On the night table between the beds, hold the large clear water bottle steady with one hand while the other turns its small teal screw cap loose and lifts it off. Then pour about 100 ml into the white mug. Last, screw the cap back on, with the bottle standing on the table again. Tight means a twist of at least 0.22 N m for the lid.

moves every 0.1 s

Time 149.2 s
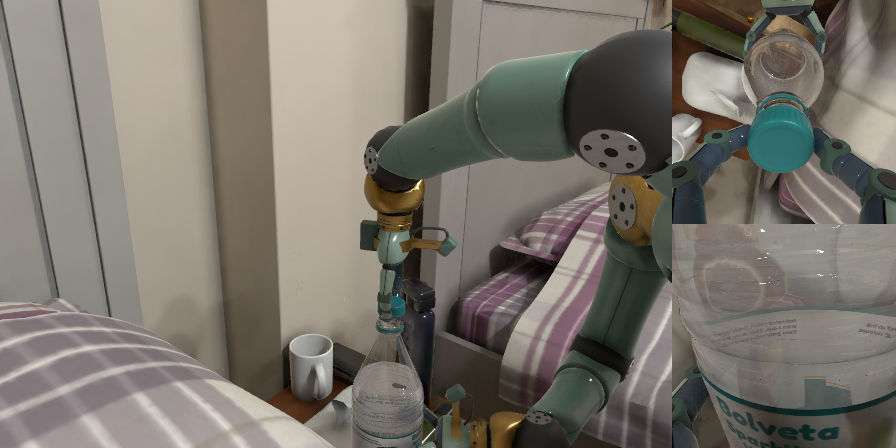C519 R515612380403508521521501598077t500465598i500553591e599612418 L515571382500600500467500406024t500516596i500481596e546510330

L501505499
L501505499
L501504499
L501504499
hold
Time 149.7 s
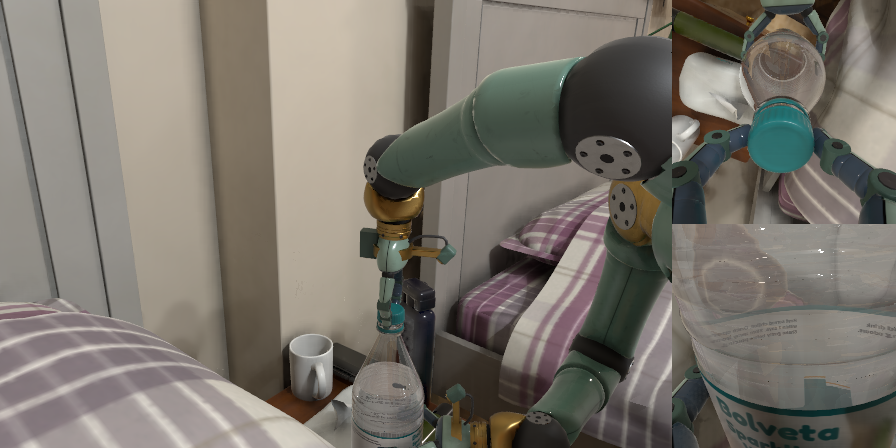C519 R515612380403508521522501598077t500465598i500553591e599612418 L515573382500600500467500405024t500516596i500481596e546511330

hold
hold
hold
hold
hold
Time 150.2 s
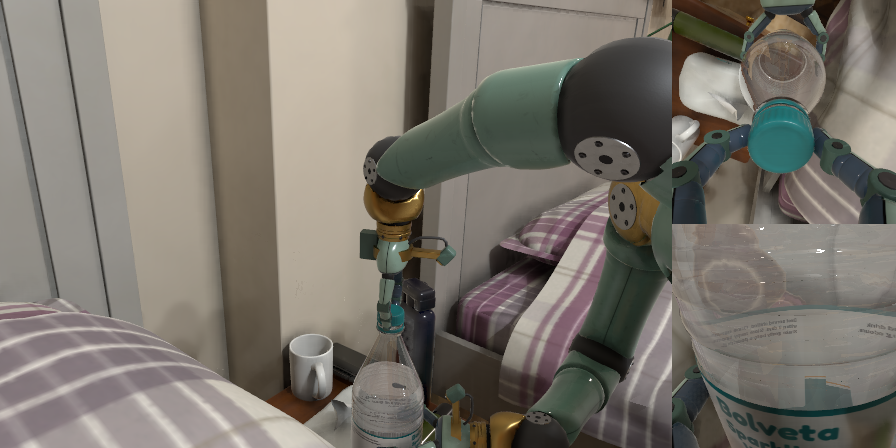C519 R515612380403508521522501598077t500465598i500554591e599612418 L515573382500600500467500406024t500516596i500481596e546511330

hold
hold
Rt500543481i500429479
hold
hold
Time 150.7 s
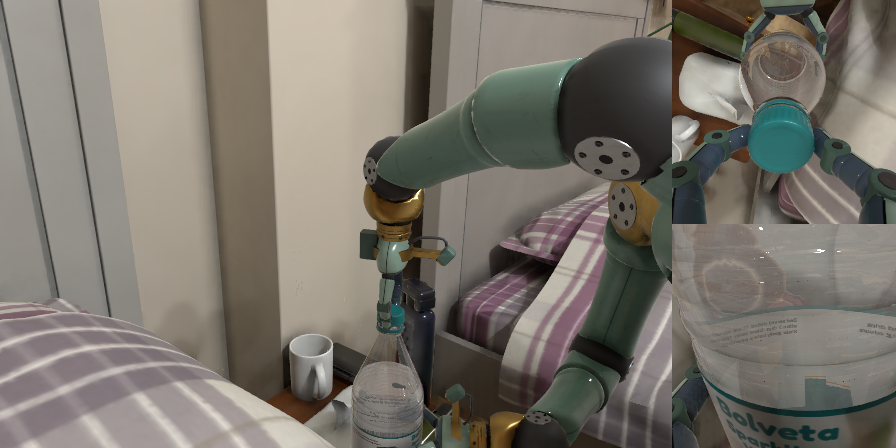C519 R515612380403508521522501598077t500465598i500554591e599612418 L515573382500600500467500406024t500516596i500481596e546511330

hold
hold
hold
hold
hold
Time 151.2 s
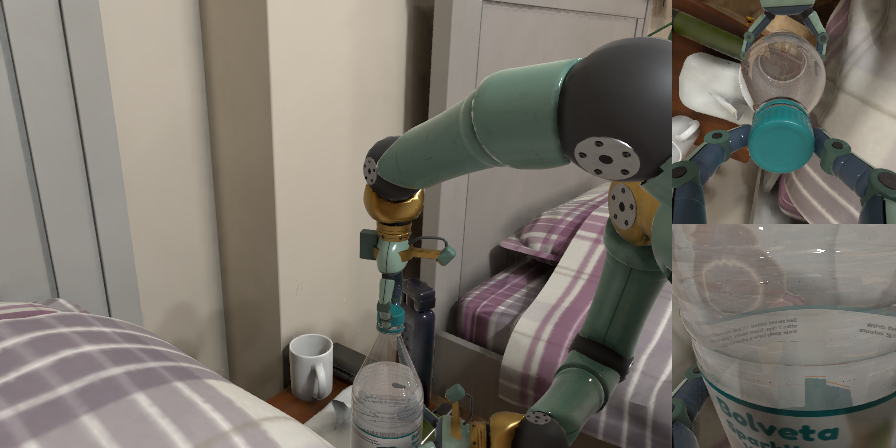C519 R515612380403508521522501598077t500465598i500554591e599612418 L515573382500600500467500406024t500516596i500481596e546511330

hold
hold
hold
hold
hold
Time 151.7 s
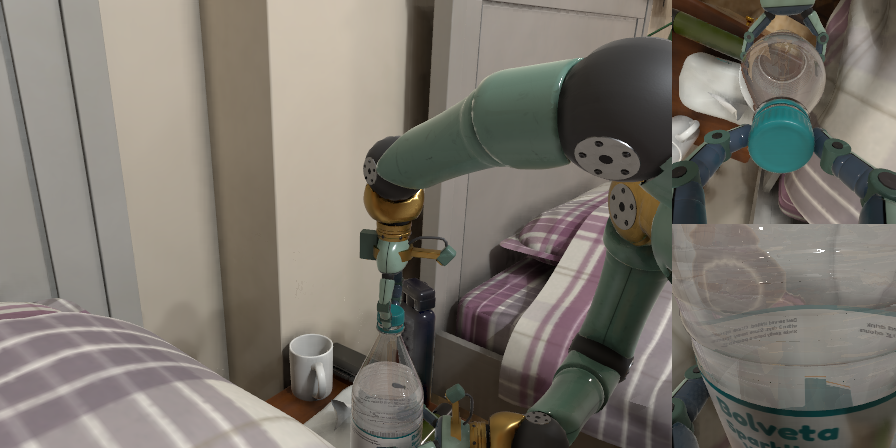C519 R515612380403508521522501598077t500465598i500554591e599612418 L515573382500600500467500406024t500516596i500481596e546511330

Li500539471
hold
hold
hold
hold
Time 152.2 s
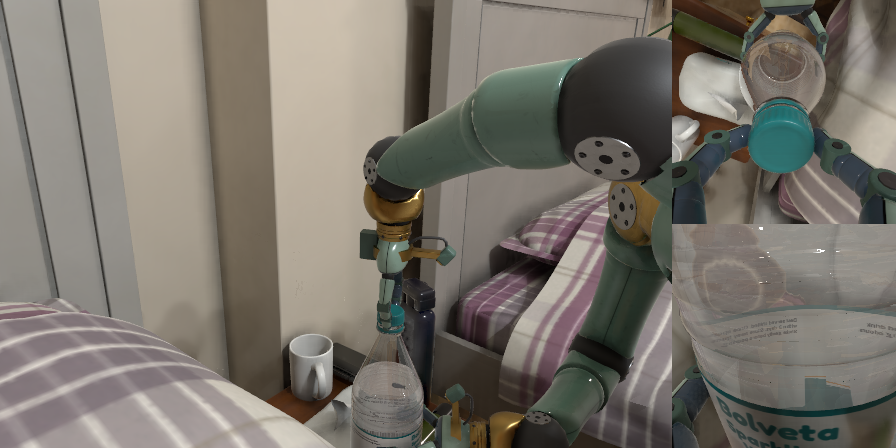C519 R515612380403508521522501598077t500465598i500553591e599612418 L515573382500600500467500406024t500517596i500481596e546511330

hold
hold
hold
hold
hold
